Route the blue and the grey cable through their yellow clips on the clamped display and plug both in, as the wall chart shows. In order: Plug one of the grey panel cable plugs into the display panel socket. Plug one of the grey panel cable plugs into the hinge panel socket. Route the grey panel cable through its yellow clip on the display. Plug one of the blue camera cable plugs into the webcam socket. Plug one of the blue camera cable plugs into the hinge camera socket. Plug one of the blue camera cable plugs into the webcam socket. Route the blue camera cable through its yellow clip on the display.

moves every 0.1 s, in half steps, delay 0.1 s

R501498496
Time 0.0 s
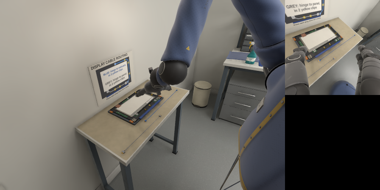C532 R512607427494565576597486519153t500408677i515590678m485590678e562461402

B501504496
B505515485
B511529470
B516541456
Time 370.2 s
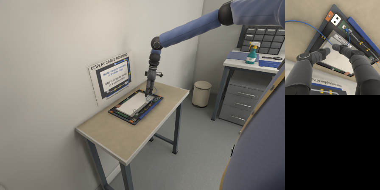C532 R508649498480598492496491401030t500482676i515508677m485561678e619519474

R502518505495506479500
R503516503498504482500
R504514500499502487500
R503512499499502491500
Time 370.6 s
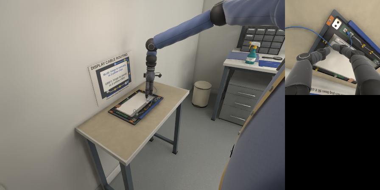C532 R509653499492599490492489401030t500482676i515508677m485561678e607519474

R501512498
R501510498
R501506496
Rt500499501
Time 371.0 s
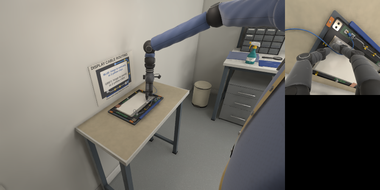C532 R509656500496599489490489401029t500483676i515508677m485561678e603521473

Rt500498502
Rt500498503
Rt500497503
Rt500496503
Rt500495502
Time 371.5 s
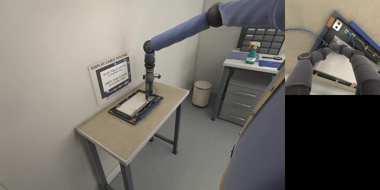C532 R509656500496599490490489401029t500483677i515508677m485561678e603521473

R500504496503500503500t500494501
R502504494508500507500t500493500
R502502494511500511500t500492500
R502500494509500510500t500493500
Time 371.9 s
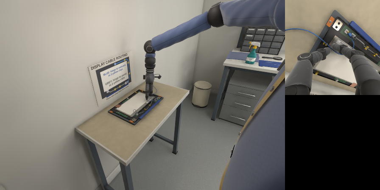C532 R509656499494600493490492401030t500482677i515508677m485561678e605521473

R501498496506500507500
R501498496t500501500
Rt500505500
Rt500508500
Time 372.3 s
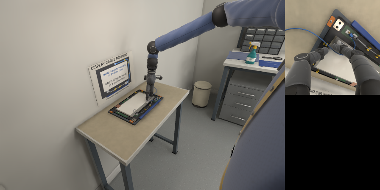C532 R510656499490599497491496401036t500476677i515508677m485561678e611521474

Rt500512499
Rt500512499
Rt500520495
Rt500521492
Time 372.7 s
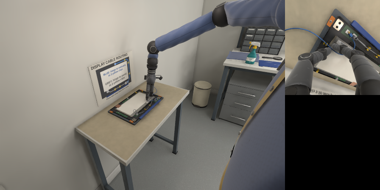C532 R510656499490599497491496400025t500487676i515508677m485561678e611521474

Rt500512494
Rt500500499
Rt500495501
Rt500495501
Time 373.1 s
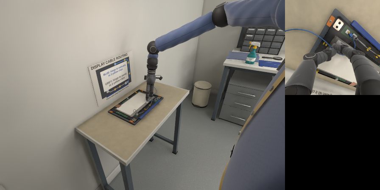C532 R510656499490599497491496400014t500499672i515510677m485561678e611521474

hold
hold
Rt500499501
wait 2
R499488497t500499500
R499480497
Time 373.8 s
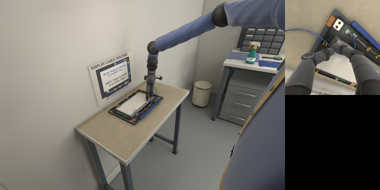C532 R510656499490599497491496401017t500495674i515509677m485561678e611521474

R499472497
R501470496
R501470498
R501474498
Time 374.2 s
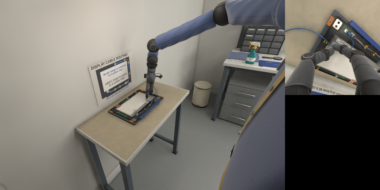C532 R509652499489599497491496400018t500495673i515509677m485561678e612519474

R501482498
hold
hold
hold
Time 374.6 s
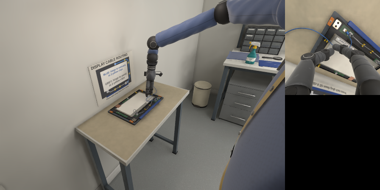C532 R510649499490599497491496401018t500495673i515509677m485561678e613517474

Rt500485503
hold
hold
hold
hold
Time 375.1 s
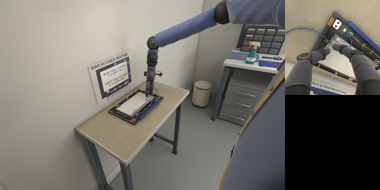C532 R510649499490599497491496401031t500481676i515509677m485561678e613517474

hold
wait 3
R511498511495486502500e498496499
R523500524488474504500
R530498533484468502500
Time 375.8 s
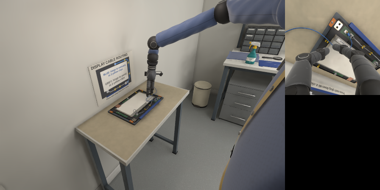C532 R511649501489599494497494400033t500480676i515509677m485561678e613517474

R531500531485468501500
R529500530484468502500
R527502530486470503500
R526504527487470501500
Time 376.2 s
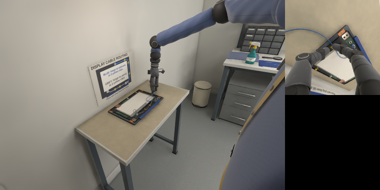C532 R517650508490597479520482404033t500480676i515509677m485561678e611516474

R523506524489474502500
R517512517491480501500
R513520510494486500500
R506524500496490499500
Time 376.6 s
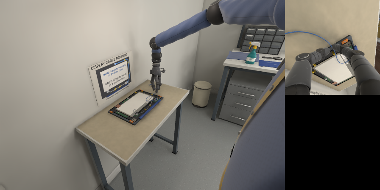C532 R522653512493595469538474411033t500480676i515509677m485561678e601518473

R501524496
R500522496
R501520496
hold
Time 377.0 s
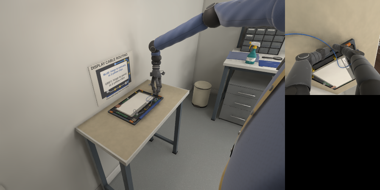C532 R522658512494595469539473412033t500480676i515509677m485561678e599521473

hold
Rt500500501
R500498496
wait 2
Rt500505500i500498498
Rt500515498
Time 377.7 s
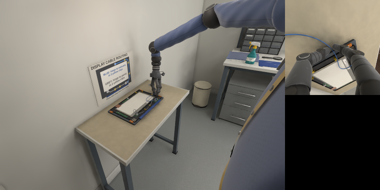C532 R522659512494595469539474412032t500481677i515509677m485561678e598522472

Rt500515498
Ri500499500
hold
hold
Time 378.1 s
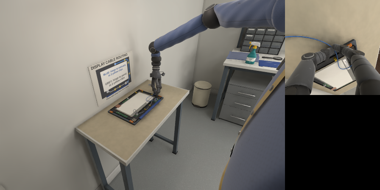C532 R522659512494595469539473412018t500494675i515508676m485561678e598522472

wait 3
R501486496
R501474496
R501462498
R501454498
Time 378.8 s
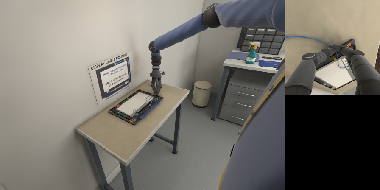C532 R522657512494595469539473412017t500495675i515508676m485561678e599521473

R501448498
R501452496
R500468496
R500486496
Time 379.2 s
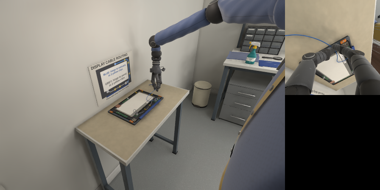C532 R522648512494595469539474412017t500495675i515508676m485561678e602515473

hold
hold
hold
hold
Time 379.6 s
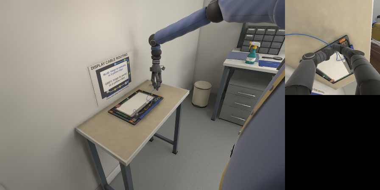C532 R522647512494595469539473412017t500495675i515508676m485561678e602515473

hold
R497468492503496499500
R494440489507492498500e496460500
R490424487508490497500e496450500
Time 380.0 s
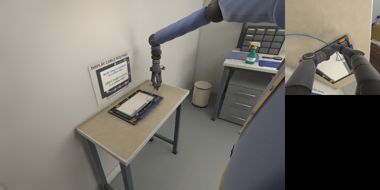C532 R522645512495595469540474412017t500495675i515508676m485561678e603514474

R492426486508490497500e492454499
R497430486508488495500
R499422491508486497500
R504428489508484495500
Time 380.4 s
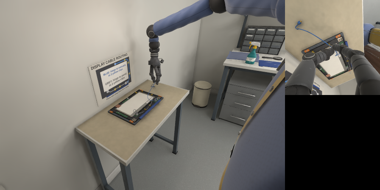C532 R520630510499597475546479414017t500495675i515508676m485561678e605502474

R506428490510482495500
R505426487510482495500
R508430486508482495500
R504454491505488498500
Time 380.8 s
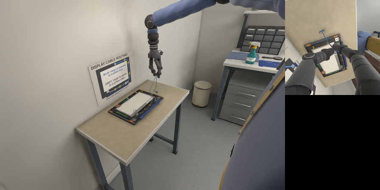C532 R521615509504598482556483419017t500495675i515508676m485561678e608492473

hold
hold
R499498497
hold
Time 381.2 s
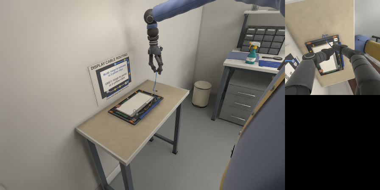C532 R522610508505599485560485422017t500495675i515508676m485561678e608488473

hold
hold
hold
hold
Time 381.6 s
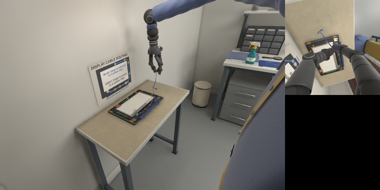C532 R522610508505599485560485422017t500495675i515508676m485561678e608488473

hold
hold
hold
hold
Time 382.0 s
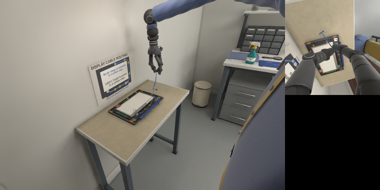C532 R522610508505599485560485422017t500495675i515508676m485561678e608488473

hold
hold
hold
hold
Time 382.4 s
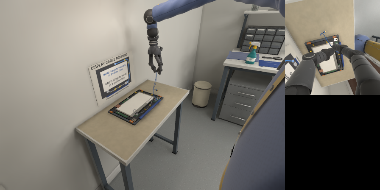C532 R522610508505599485560485422017t500495675i515508676m485561678e608488473

hold
hold
hold
hold
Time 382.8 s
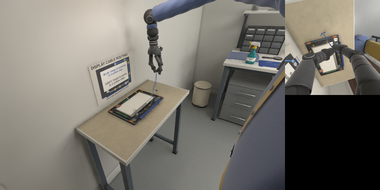C532 R522610508505599485560485422017t500495675i515508676m485561678e608488473

hold
hold
hold
hold
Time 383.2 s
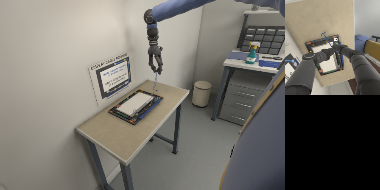C532 R522610508505599485560485422017t500495675i515508676m485561678e608488473

hold
hold
R521498478500510500500
R541500460498518499500
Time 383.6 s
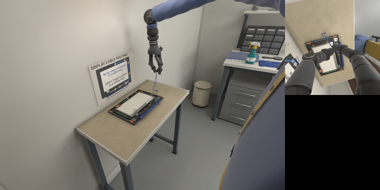C532 R522610508505599485560485422017t500495675i515508676m485561678e608488473

R555500453497522501500e572510502
R552500454497522501500e568512501
R548504454495524502500e565516499
R543512456493524502500
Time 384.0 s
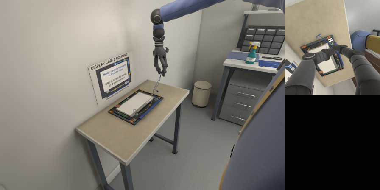C532 R531611500503599483548484414017t500495675i515508676m485561678e623489473

R539522461493522502500
R535530466492522503500
R528538477492520505500
R523544485491518507500
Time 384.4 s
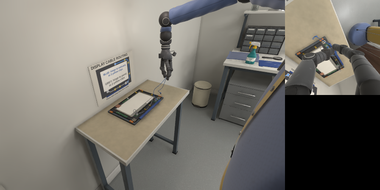C532 R539615492498598479534481408017t500495675i515508676m485561678e636494472

R518544492491514507500
R518540498492510505500
R516538504492506505500
R514534508493504506500
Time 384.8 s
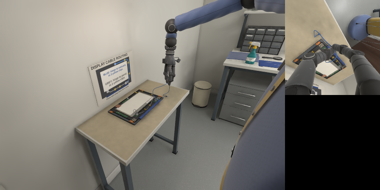C532 R543625490492596474525476406017t500495675i515508676m485561678e643501472

R509520505
R504504500499502502500
R500496496
hold
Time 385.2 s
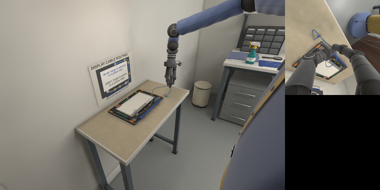C532 R545630492489595471523474406017t500495675i515508676m485561678e644504472

hold
hold
hold
hold
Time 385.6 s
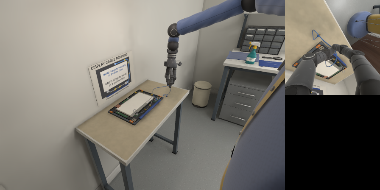C532 R545630492489595471523474406017t500495675i515508676m485561678e644504472

hold
hold
hold
hold
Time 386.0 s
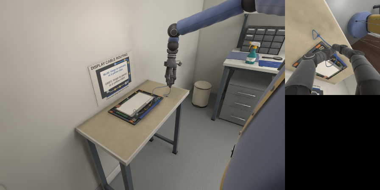C532 R545630492489595471523474406017t500495675i515508676m485561678e644504472

hold
hold
hold
R501460498503508497500e501478498
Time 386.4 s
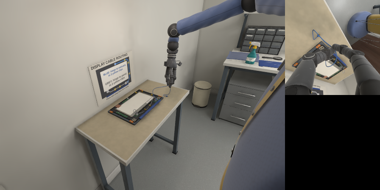C532 R545630492489595471523474406017t500495675i515508676m485561678e644504472

R500424496507518492500e512466496
R500406496510522491500e519466495
R500416494508524490500e517476496
R500432496505528491500e512482496
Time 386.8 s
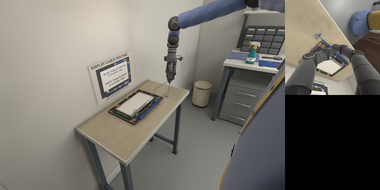C532 R545618492489596476513477403017t500495675i515508676m485561678e648499471

R500448496505530493500e506484496
R500464496503532493500
R500474494500536494500
R500480494500538496500
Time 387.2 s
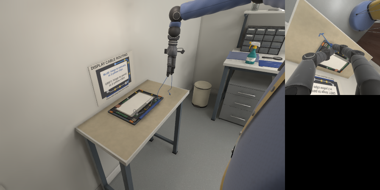C532 R545607492490598482490481402017t500495675i515508676m485561678e651495470

R500482494501536496500
R501480492501536496500
R499482491500536494500
R498480493500538494500
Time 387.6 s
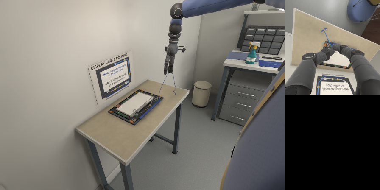C532 R546603491488598486461482410017t500495675i515508676m485561678e655495469

R498482493501538496500
R501482492501538496500e510496497
R501482492501536496500e501490498
R500480494501536496500e496484499
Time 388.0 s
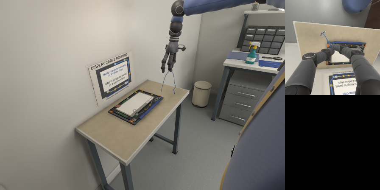C532 R545601490488599489440484422017t500495675i515508676m485561678e656495468

R501482492500538496500e501482498
R499482491501538496500e501484498
R499486491501536496500
R498488489503536499500
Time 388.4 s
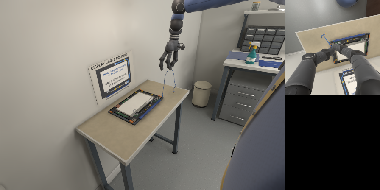C532 R545598489489599493420487441017t500495675i515508676m485561678e656491468

R499490487502538501500
R499494485502538501500
R498498484502536501500
R498498484504536501500
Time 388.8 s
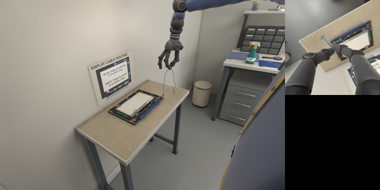C532 R545596488488599498407488465017t500495675i515508676m485561678e658492467

R498496484504538501500e511504498
R498496482503538503500e508498497
R496496481503538503500e505498498
R496496483504538501500e502506501
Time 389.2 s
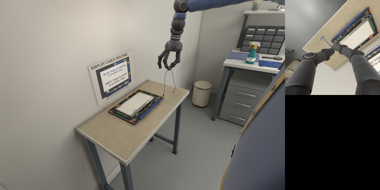C532 R544596485487599503401487491017t500495675i515508676m485561678e659492467

R496496483504536501500e499508502
R496498483503536503500e496502500
R498498484503536503500e496502500
R498496484504538501500
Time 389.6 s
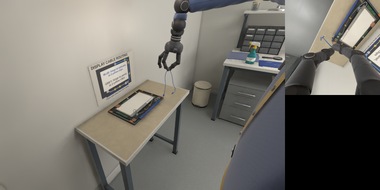C532 R544596482487599509403485517017t500495675i515508676m485561678e659492467

R498496482502538501500
R496496481502538501500
R496496483504536501500
R496498483504536501500e486482503
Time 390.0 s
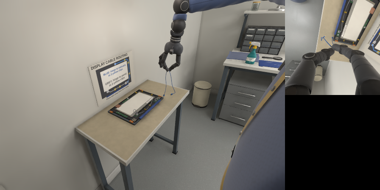C532 R543596480489598515411484543017t500495675i515508676m485561678e656492468

R498498484504538501500e480472503
R497494486504538501500e475478503
R498496484504534501500e477492504
R498498489502522501500e490498503
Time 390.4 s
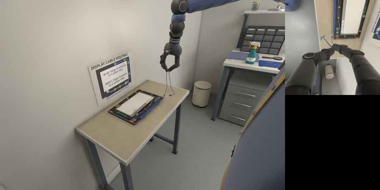C532 R542596477492598520426481565017t500495675i515508676m485561678e652487469

hold
hold
hold
hold
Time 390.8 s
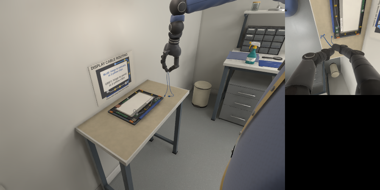C532 R542596476494598521433480572017t500495675i515508676m485561678e650487469

hold
hold
hold
hold
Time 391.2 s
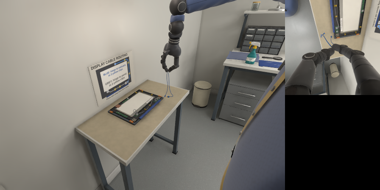C532 R542596476494598521433480572017t500495675i515508676m485561678e649487469

hold
hold
hold
hold
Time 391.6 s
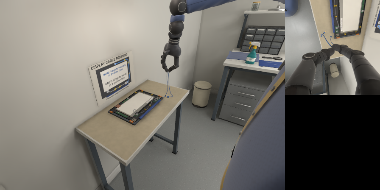C532 R542596476494598521433480572017t500495675i515508676m485561678e650487469

hold
hold
hold
R498500495
